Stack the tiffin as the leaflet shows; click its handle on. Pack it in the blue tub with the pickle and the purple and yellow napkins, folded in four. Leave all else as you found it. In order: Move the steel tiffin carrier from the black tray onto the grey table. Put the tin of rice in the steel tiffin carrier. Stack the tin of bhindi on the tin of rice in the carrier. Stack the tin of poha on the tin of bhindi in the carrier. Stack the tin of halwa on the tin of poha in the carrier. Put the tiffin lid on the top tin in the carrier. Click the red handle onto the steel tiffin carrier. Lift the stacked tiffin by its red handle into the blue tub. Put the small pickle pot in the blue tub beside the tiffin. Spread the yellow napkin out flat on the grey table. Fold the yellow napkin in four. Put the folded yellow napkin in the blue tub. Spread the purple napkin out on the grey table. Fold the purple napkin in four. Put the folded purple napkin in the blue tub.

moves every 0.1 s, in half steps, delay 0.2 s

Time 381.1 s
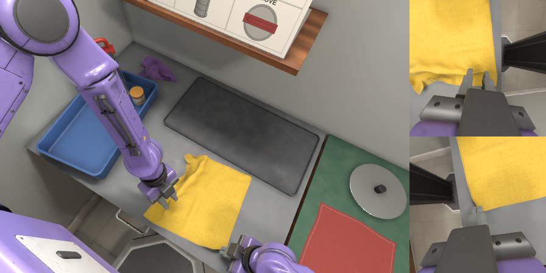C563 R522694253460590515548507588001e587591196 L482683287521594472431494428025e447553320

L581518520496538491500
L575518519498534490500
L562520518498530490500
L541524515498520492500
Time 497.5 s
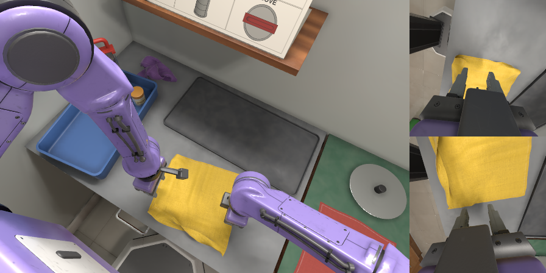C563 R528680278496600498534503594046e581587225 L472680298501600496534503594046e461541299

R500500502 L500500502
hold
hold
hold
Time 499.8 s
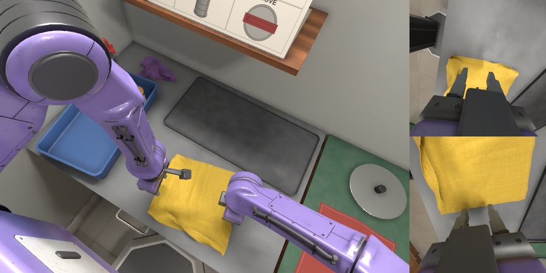C563 R528687281500600500533500594046e579591229 L473683300500600500533500595046e465545297

R500504500
R500506500 L500504500
R500506500
R500506500
R500506500500500500494 L500502500500502500494
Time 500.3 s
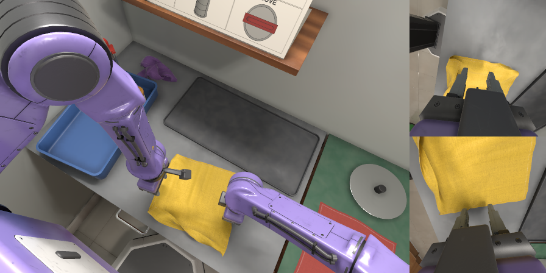C563 R528687281500600500533500594046e579591229 L473683300500600500533500595046e465545297

R498506500 L498502500
R498506500500500500494 L498502500500500500493
R496506501 L496502501500500500494
R496506501500500500494 L496502501500500500493
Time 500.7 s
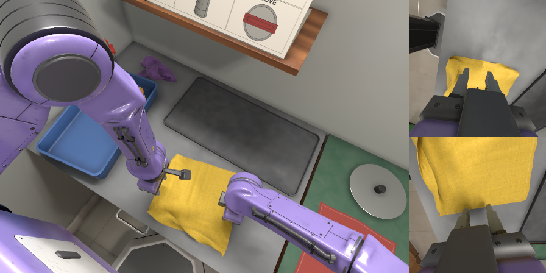C563 R528688281500600499533500594034e579591229 L473684300500600500533500594037e465545297

L494502501500500500494
R496506501502500500494 L494502501500500500492
R496506501 L496502501
R496506501500500500494 L496504501500500500494
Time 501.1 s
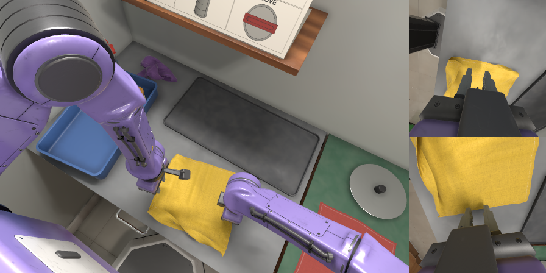C563 R528689282500600499533500594022e578592230 L473684300500600500533500594022e465546297

R496506501 L496506501
R496506501500500500493 L496506501500500500494
L496504501
R496502501500500500497 L496502501500500500497
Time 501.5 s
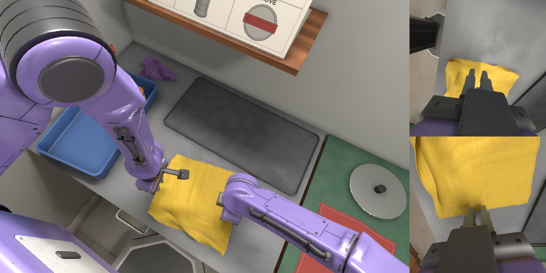C563 R527690282500600500533500594008e578592230 L472685301500600500533500594010e466546297

L496500501
R496500501 L496500501500500500497
R496502501 L497502503
R496504501 L495504503
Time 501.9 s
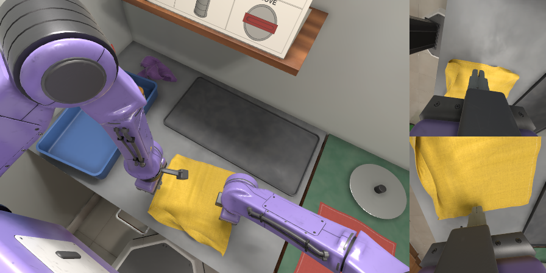C563 R527691282500600500533500594000e577593231 L471685301500600500533500594000e466547297

R496506501 L494506501
R498506500 L496506501
R498504500
hold
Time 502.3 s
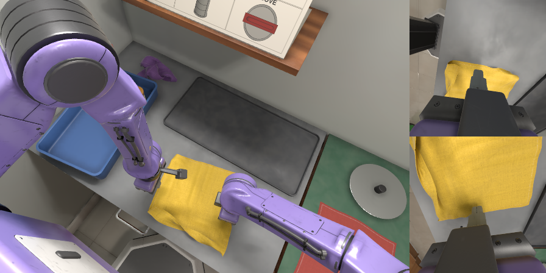C563 R526691282500600500533500594000e577593232 L471686301500600500533500594000e466547298

L500500500
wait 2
L500500500500506500540
L500500500500512500540
L500500500500524500530
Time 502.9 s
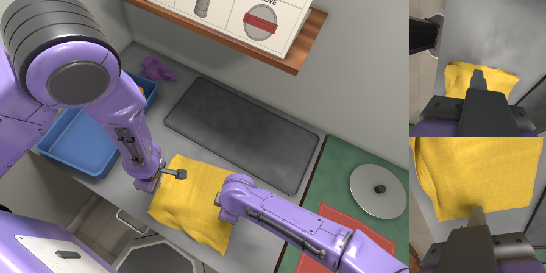C563 R526692282500600500533500594000e577593232 L470686301500600500533500594000e466548297

L502498500500532500500
L502498500500542500500
L502498500500546500500
L502498501500548500500
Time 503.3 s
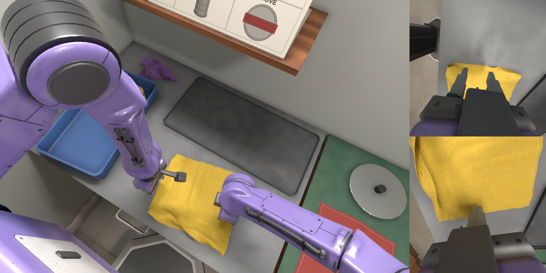C563 R526692282500600500533500594000e577593232 L470686301500600500541500591046e467548297

L502498501500548500500
L502498501500546500500
L502500500500546500500
L502500500500546500500
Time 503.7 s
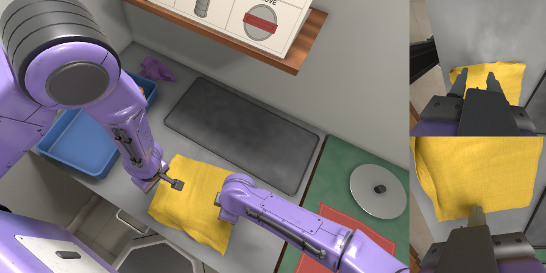C563 R526692282500600500533500594000e577593232 L471686301500600500565500576046e466547297

L502498500500548500500
L502498500500548500500
L502498500500548500500
L502498500500548500500
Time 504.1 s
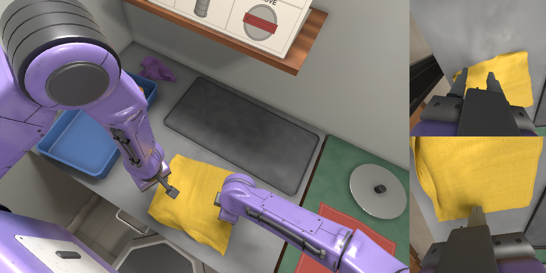C563 R526692282500600500533500594000e577593232 L471686301500600500581500558046e467547297

L502498501500548500500
L502498501500548500500
L502500500500546500500
L502500500500546500500
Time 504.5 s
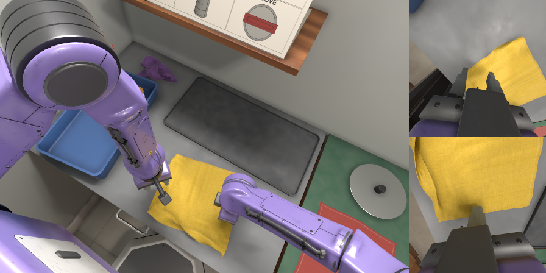C563 R526692282500600500533500594000e577593232 L472686301500600500595500530046e467547297

L502500500500546500500
L502498500500548500500
L502498500500548500500
L500498500500548500500
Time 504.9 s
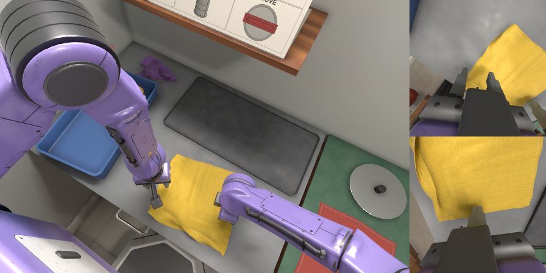C563 R526692282500600500533500594000e577593232 L472686301500600500600500504046e467547297

L500500500500548500500
L502500500500548500500
L502502500500548500500
L504502499500546500500
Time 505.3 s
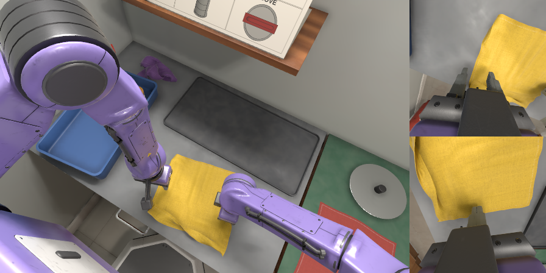C563 R526692282500600500533500594000e577593232 L472685301500600500597500476046e466547296

L502504500500546500500
L502504500498546500500
L500504498498548500500e485504530
L501502498498548500500e477504541
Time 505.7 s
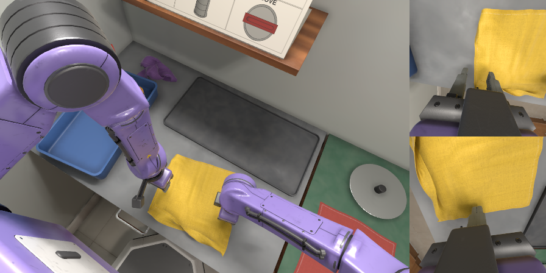C563 R526692282500600500533500594000e577593232 L473686301500600500587500451046e467547296

L501502498500548500500e479504534
L503502497500548500500e474508539
L504504499502548500500e473510541
L504504499500546500500e471510542
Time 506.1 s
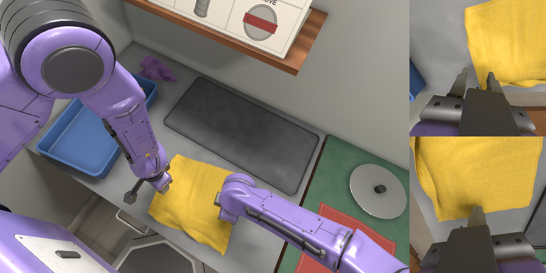C563 R526692282500600500533500594000e577593232 L473686301500600499570500429046e464548301

L504504499500546500500e471512542
L502502500500546500500e470512540
R500500500500500500540 L502502500500548500500e472514538
R502502500500500500540 L501504498500548500500
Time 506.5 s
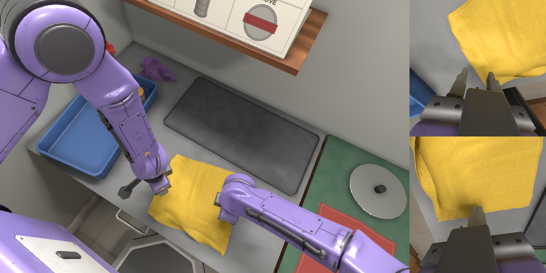C563 R526692282500600500533500594000e577594232 L474687301500600500549500413046e459549308

R502504500500500500540 L501504498500548500500
R504508499500500500516 L503504497500548500500
R504510499 L503504497500548500500
R505514497 L502508500500546500500
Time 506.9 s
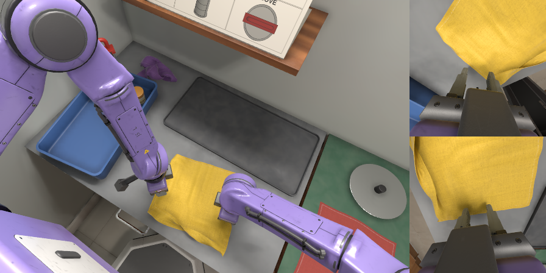C563 R526692282500600500533500594040e577594232 L474687301500600500523500403046e456551313

R505514497 L502514500500544500500e503514505
R505516497 L500524500500540500500
R506514499 L500534500500538500500
R506514499500500502500 L500538500500536500500
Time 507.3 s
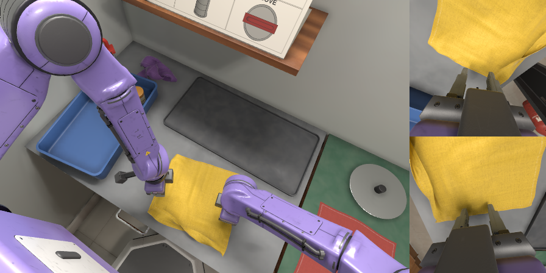C563 R527694282500600500533500594046e577594232 L474689300500600500496500400046e457552312

R506514499 L500538500500534500500
R506512499 L500532500500526500500
R504508499 L500524500500518500500
L500512500500510500500
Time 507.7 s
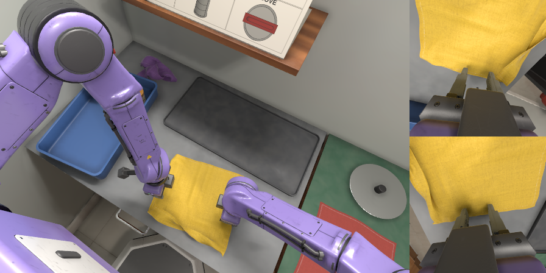C563 R528697282500600500533500594046e577596231 L474694300500600500475500403046e459558314

L500506500
hold
hold
hold
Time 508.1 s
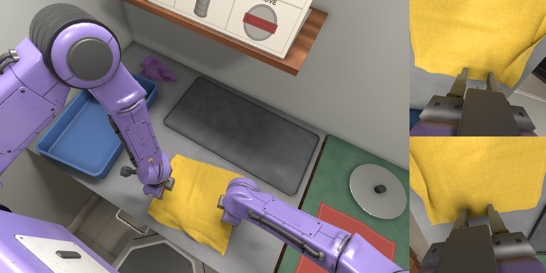C563 R528698281500600500533500594046e577596231 L474698300500600500467500406046e460561314

R500502500
R500504500 L500502500
R500506500 L500504500
R500506500 L500506500
R500506500 L500506500
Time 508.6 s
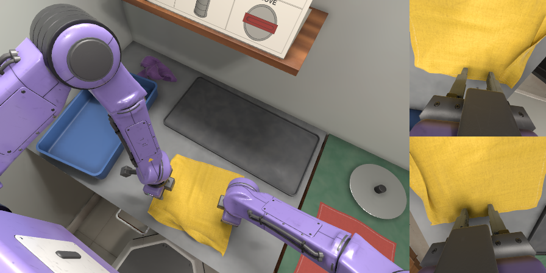C563 R528698281500600500533500594046e577596231 L474698300500600500467500406046e460561314

R500506500 L500506500
R498506500500500500493 L500506500500500500493
L498506500
R498506500500500500493 L496506501500500500493
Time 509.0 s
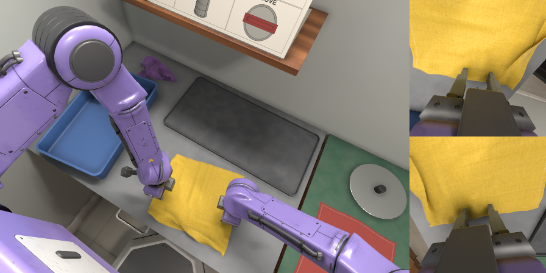C563 R528699281500600500533500594046e577597231 L475699300500600500467500406045e460562314

R496506501
R496506501500500500494 L494506501500500500495
hold
R496504501500502500493 L495504503500500500493
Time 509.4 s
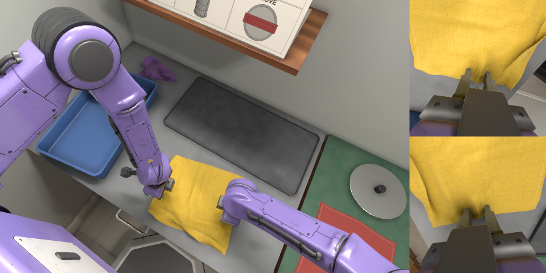C563 R528699281500600500533500594027e576597231 L474699300500600500467500406027e460563315

R494504501 L495504503
R494506501500500500495 L495504503500500500494
L495504503
R497504503500500500494 L495506503500500500494
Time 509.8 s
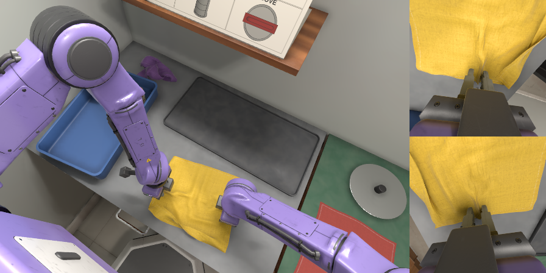C563 R527699282500600500534500594015e576597232 L474699300500600500467500406015e459563316

R497504503 L495504503
R497504503500500502497 L495504503500500500497
R497506503 L495504503
R496506501500500500497 L495506503500500500497
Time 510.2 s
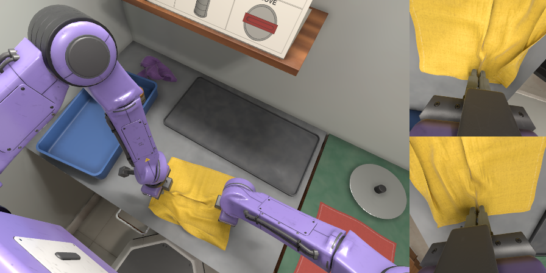C563 R527699282500600500534500594003e576597233 L473699301500600500467500406002e458563317

R496506501
R496504501 L495504503
R496504501 L495504503
L495504503
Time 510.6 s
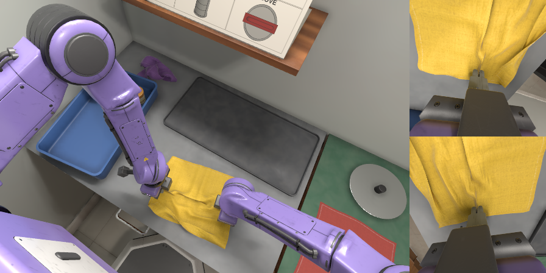C563 R526699282500600500534499594002e575597233 L472699301500600500467500406002e457563317

hold
R498506500
hold
hold
R498500500 L498498500
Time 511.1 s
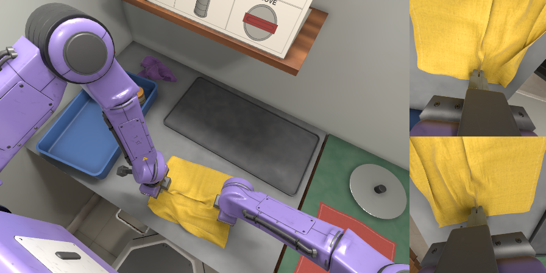C563 R526699282500600500534499594002e575597233 L472699301500600500467500406002e457563318

R498492500 L497492503
R498478500 L497476503
R498460500 L499462502
R498446499500502502500 L496446501500502500500
R497436497e513466487 L497438503
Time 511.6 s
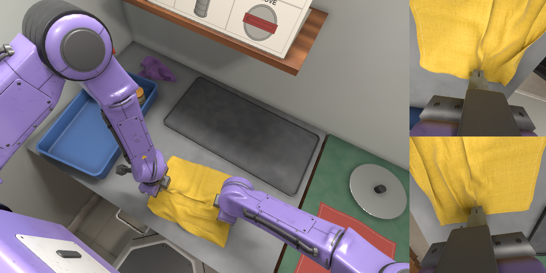C563 R526697282500600500534500594002e575596233 L471697302500600500467500406002e456562318

R497434497e513464487 L495434503e503426452
R495432497498502500500e510464489 L497434503498502500500e497428453
R495432497498504500500e508462492 L495434505499504502500
R493432496498504500500e506460492 L493432506498506500500e447442500
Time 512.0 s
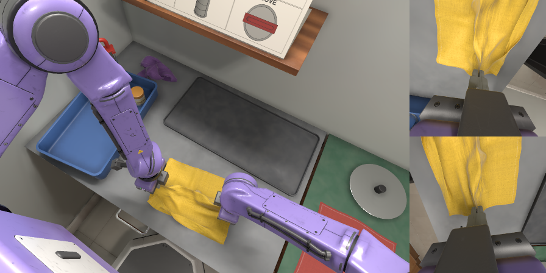C563 R525687282499600501534499594002e578591231 L471687302501600500466501406002e456551312

R491432496498506500500e504460493 L489432507498506500500e426450518
R487432497500506500500e504460493 L487434507498506500500e417454522
R486432495500508498500e502460493 L489434507500508500500e411462525
R486434493500508500500 L489436507500508502500e411466521
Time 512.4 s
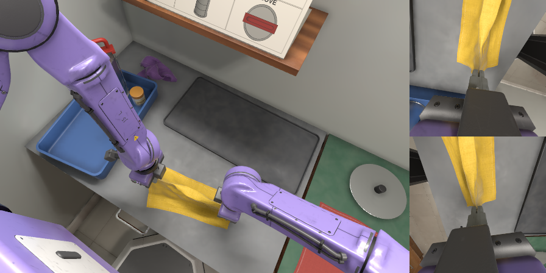C563 R524675281499600500537500593002e579584230 L470675303500600500463500407002e449540310

R488438493 L491440504500508500500e417470514
R488446495498506500500 L491446504e428476507
R493458496 L495458503498504500500e446482505
R493472498 L495472503e464488503
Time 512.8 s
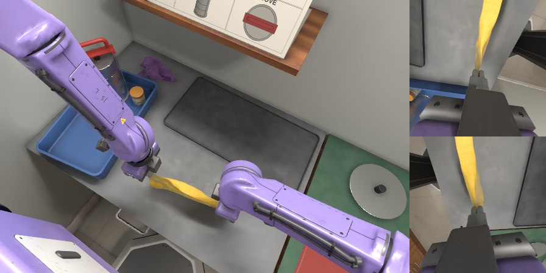C563 R522665280499600501541500591002e580578228 L468665304500600500459500409002e435534313

R498486499500502500500 L497486503e482496500
R500494500 L499494502500502500500e492498500
Le498500500
hold
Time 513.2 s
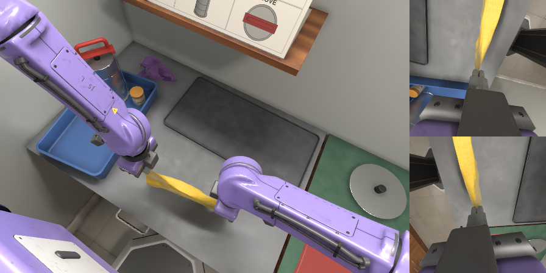C563 R521660280499600500542500591002e579574228 L467660305500600499458499409002e427532314

hold
hold
hold
hold
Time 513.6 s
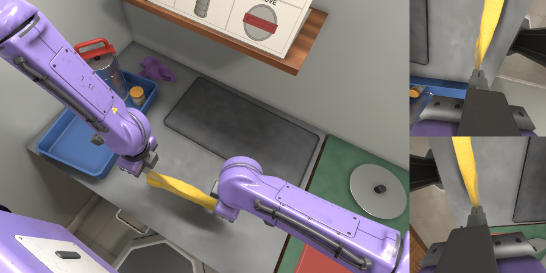C563 R521660280499600500542500591002e579574228 L467660305500600499457500410002e427531314

hold
hold
hold
hold
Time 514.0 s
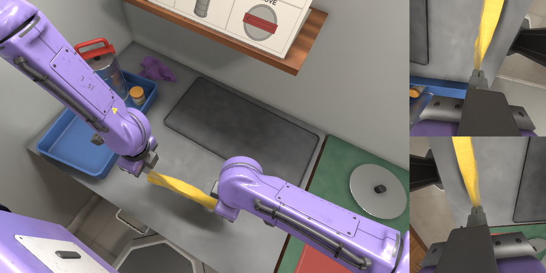C563 R521660280499600500542500591002e579574228 L467660305500600499457500410002e427531314

hold
hold
hold
hold
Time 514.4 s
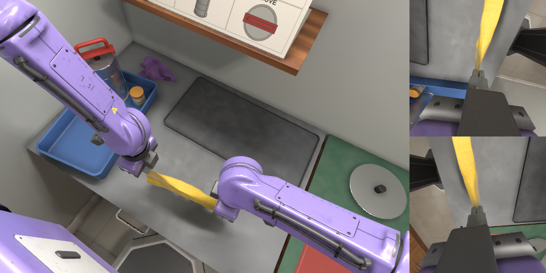C563 R521660280499600500542500591002e579574228 L467660305500600499457500410002e427531314

hold
R500504500 L500504500
R500510502498500500500 L502510501
R503522505496500501500 L503520505499500502500
R507530511494500501500 L507530511497500503500
